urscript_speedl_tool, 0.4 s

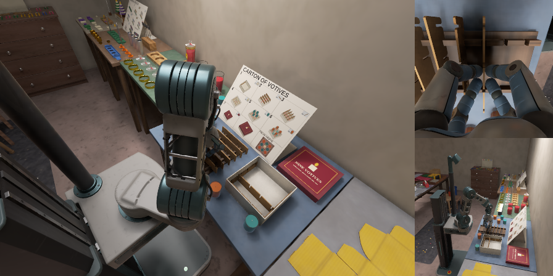R 10 638 502, 0 100 0, -99 0 15, 14, tips 0 -16 158, 17 0 158, 0 17 158, -17 0 158. Base. Camera 694, 3 73 68, 100 -4 0

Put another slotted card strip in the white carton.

speedl(in_tool([0.000, 0.000, 0.000, 0.00, 0.00, 0.00]), a=5)
rq_move(255)
set_thumb([0.000, 0.005, 0.001])
set_index([-0.003, 0.000, 0.001])
set_middle([0.000, -0.003, 0.001])
set_ring([0.013, 0.000, 0.000])
set_base([0.000, 0.000, 0.000])
